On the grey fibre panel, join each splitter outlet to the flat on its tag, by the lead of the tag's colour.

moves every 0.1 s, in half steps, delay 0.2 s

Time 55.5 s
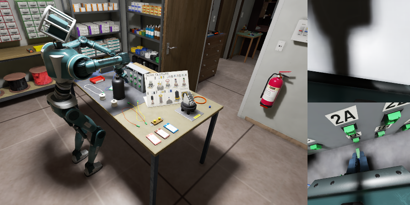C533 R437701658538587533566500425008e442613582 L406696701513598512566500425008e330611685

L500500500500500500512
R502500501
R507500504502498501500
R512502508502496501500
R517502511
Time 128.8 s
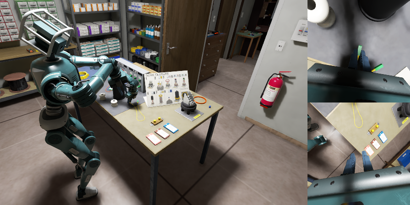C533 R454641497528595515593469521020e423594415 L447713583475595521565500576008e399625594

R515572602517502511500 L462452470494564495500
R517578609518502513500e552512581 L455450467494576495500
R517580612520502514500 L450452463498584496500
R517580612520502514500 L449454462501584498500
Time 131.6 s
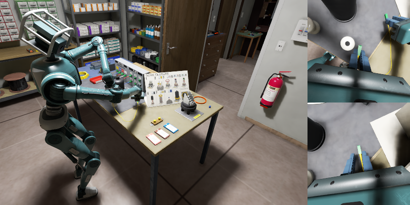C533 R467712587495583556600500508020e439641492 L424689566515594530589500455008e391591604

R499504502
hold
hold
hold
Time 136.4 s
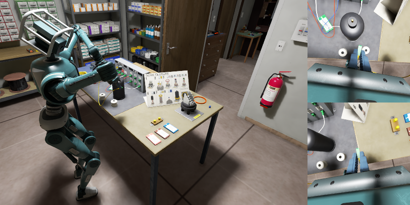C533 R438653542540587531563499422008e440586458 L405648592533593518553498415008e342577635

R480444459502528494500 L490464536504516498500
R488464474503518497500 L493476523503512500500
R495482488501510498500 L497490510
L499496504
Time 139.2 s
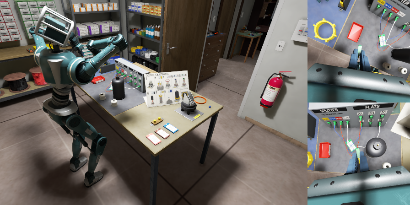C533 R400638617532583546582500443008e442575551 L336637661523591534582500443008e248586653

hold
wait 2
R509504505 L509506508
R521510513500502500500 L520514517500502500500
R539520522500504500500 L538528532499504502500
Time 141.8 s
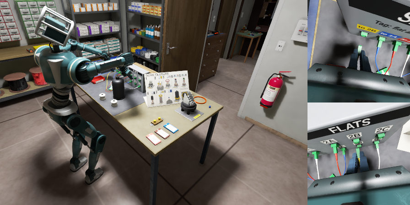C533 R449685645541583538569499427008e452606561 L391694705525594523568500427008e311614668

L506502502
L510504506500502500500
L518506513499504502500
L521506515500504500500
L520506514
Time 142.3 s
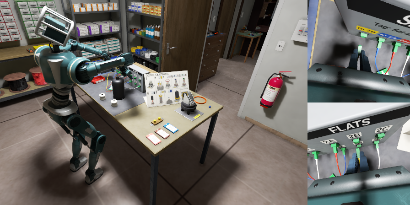C533 R449685645541583538569499427008e452606561 L392694706525594523568500426008e312615668

L518502513500502500500
L514500512
L514502512
L514500512
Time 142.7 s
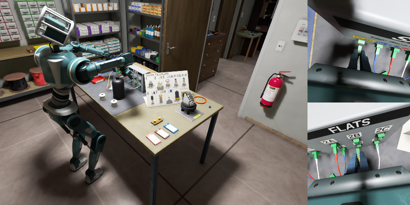C533 R449685645541583538569499427008e452606561 L396695709526594522566500425008e317619666

L517500514
L521502518
L524502521
L525502524
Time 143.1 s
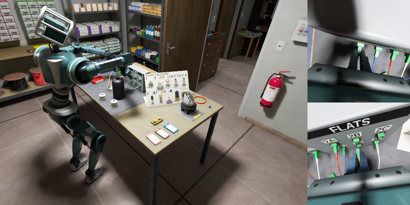C533 R449684644541583538569499427008e452606561 L397695710524595521566500425008e321621664

L525502524
hold
hold
R503504505499502502500
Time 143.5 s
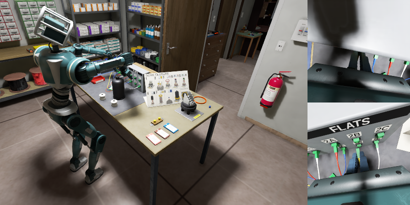C533 R449684644541582539569500427008e452606561 L398695711522595520566500425008e324622663

hold
hold
L517502514
L509502508
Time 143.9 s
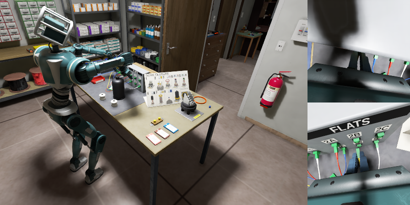C533 R449684644541583538568500427008e451606561 L398695711522595520566500425008e324623663

R503504503 L503502503
L497502497
hold
L498500496
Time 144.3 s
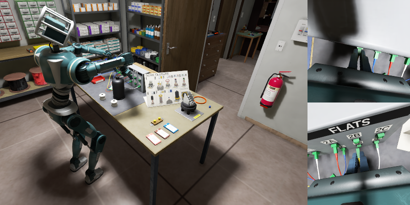C533 R449684645541583538568500427008e452606561 L398695711525594522566500425008e322621664

hold
hold
L500500500500500500500
hold
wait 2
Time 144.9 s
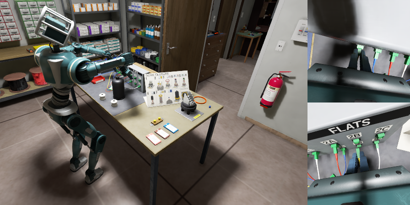C533 R449684645541583538568500427008e452606561 L398695711526594523566500425008e320620665

R503502503 L498498499500500500512
R505502504
R509504508502500501500
R514504512
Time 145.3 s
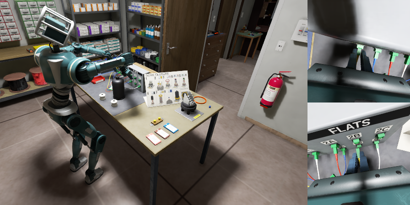C533 R450685645541583538568500427008e451606561 L398695711526594523566500425016e320620665

R515502513
R512500513
R511500512
R512500513
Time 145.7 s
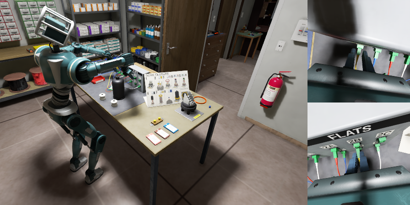C533 R452685647541583538568500427008e451607562 L398695711526594523566500425020e320620665

R514500514 L500502500
R517502517
R522502521
R523502522
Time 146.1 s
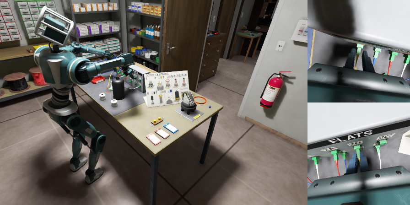C533 R453685648540584537568500426008e451608563 L397695710526594523566500425020e320620665

R525502524
R525502524
R525502524507500495500
hold
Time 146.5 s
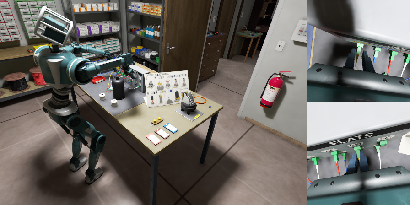C533 R454685649539585536568500426008e451608563 L397694710526594523566500425020e320620665

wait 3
L506508505
L508510506499500502500
hold
hold
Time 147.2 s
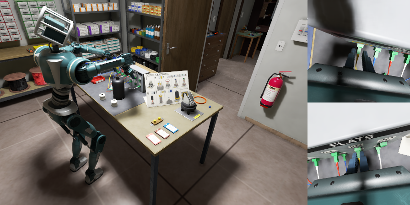C533 R454685649540584536567500426008e451608564 L397695710526594523566500425020e320620665

hold
R512502513
R508502506
R502502501
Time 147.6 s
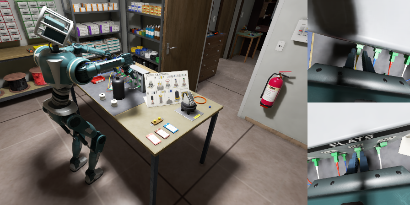C533 R454685649540584536568500426008e451608564 L398695711526594523566500425020e321621664

R495500496
R494500495
hold
hold
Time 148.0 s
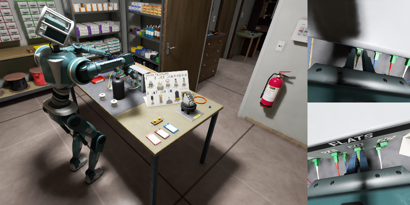C533 R454685649541583538568500426008e451608563 L398696711525594522566500425020e321621664

R498498499500500500500
hold
hold
hold
R500500500
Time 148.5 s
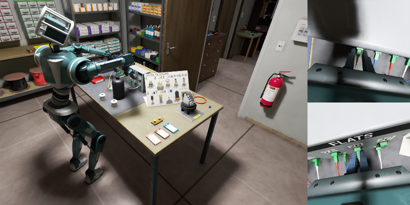C533 R454685649541582539568501426008e451608562 L398696711525594523566500425020e321621664

hold
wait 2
R500500500500500500512
hold
hold
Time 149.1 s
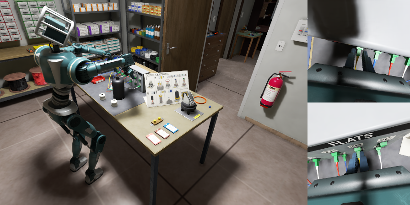C533 R454685649541582539568501426008e451608562 L398696711525594523566500425020e321621664

hold
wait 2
R495492493 L495492496
R489482488 L489480488
R480464483 L478458479
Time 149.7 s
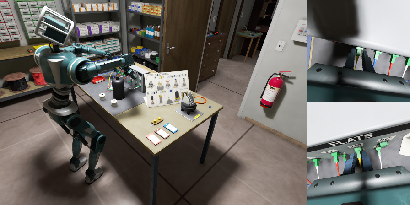C533 R454685649541582539568501426020e451608562 L398696711525594523566500425020e321621664

R474448478499500502500 L468442470
R464424472 L453422460
R455408464e499446470 L442410448
R447396460e495440469 L433400440
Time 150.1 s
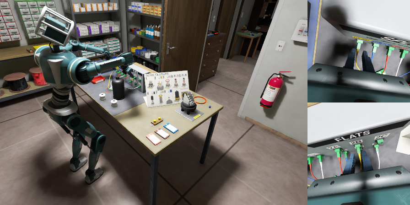C533 R451679646541583538568501426020e452605559 L394688707525594523566500425020e314613667

R446396459498500499500e492442469 L430400438
R452408461e491450474 L436410443
R461424469 L445424450
R473446479 L460446463
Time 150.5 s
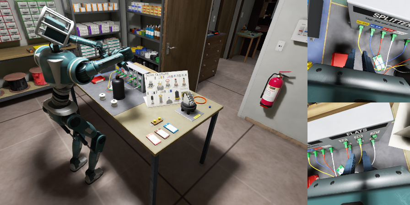C533 R440658638541583538568501426020e451593553 L381669696526594523566500425020e296597669

R482468487 L475466476
R491484495 L489484488
hold
hold
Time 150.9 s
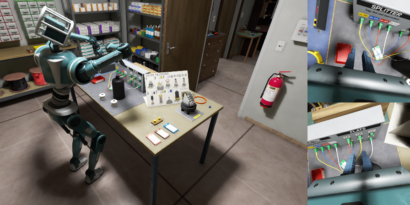C533 R434646633541583538567500426020e450587549 L372656688526594523566500425020e285590667

hold
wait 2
L498498499
L497496497
hold
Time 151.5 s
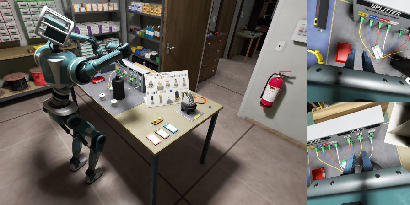C533 R434645633541583538567500426020e450587549 L372656687525594522566500425020e284590667

hold
hold
hold
hold
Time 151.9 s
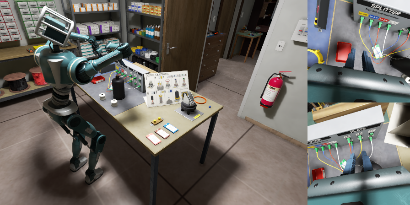C533 R434645633541583538567500426020e450587549 L372655687525594522566500425020e284590666

hold
hold
hold
hold
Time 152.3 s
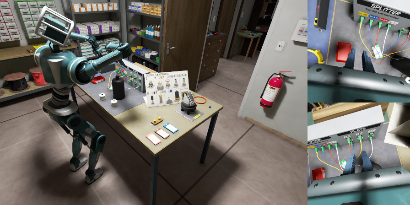C533 R434645633541583538567500426020e450587549 L372655687525594522566500425020e284590666

hold
hold
hold
hold
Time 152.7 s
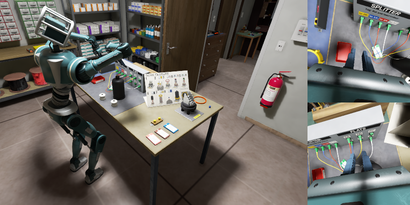C533 R434645633541583538567500426020e450587549 L372655687525594522566500425020e284590666

done
